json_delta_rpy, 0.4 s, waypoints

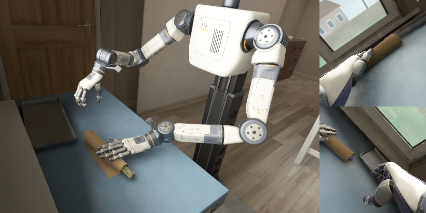R 571 -248 101, -1 0 -100, 97 24 -1, 62, tips 15 8 124, 21 85 125, 4 85 125, -13 86 121, -28 88 109. L 577 27 -24, 50 -18 -85, -85 11 -52, 30, tips 57 -103 74, 26 -144 97, 4 -153 102, -18 -145 98, -40 -124 85. Base. Camera 895 590 556, -59 -67 -45, -78 61 11

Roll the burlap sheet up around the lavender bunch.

{"right": {"position": {"x": 0.5, "y": 0.1, "z": 0.0}, "thumb": {"thumb_x": 0.1, "thumb_y": 0.6, "thumb_z": -0.2}, "index": {"index_x": 0.0, "index_y": -0.5, "index_z": 0.0}, "middle": {"middle_x": 0.1, "middle_y": -0.7, "middle_z": 0.0}, "ring": {"ring_x": 0.1, "ring_y": -0.6, "ring_z": -0.2}, "little": {"little_x": 0.2, "little_y": -0.4, "little_z": -0.2}}, "left": {"position": {"x": 96.8, "y": 18.8, "z": -0.2}, "rotation": {"roll": -0.5, "pitch": 1.0, "yaw": 2.4}, "grip": 0.31, "thumb": {"thumb_x": -1.0, "thumb_y": -0.3, "thumb_z": 0.1}, "index": {"index_x": 0.1, "index_y": 0.2, "index_z": 0.4}, "middle": {"middle_x": -0.4, "middle_y": -0.7, "middle_z": -0.4}, "ring": {"ring_x": 0.1, "ring_y": 0.4, "ring_z": -1.4}, "little": {"little_x": -0.6, "little_y": 1.3, "little_z": 0.9}}}
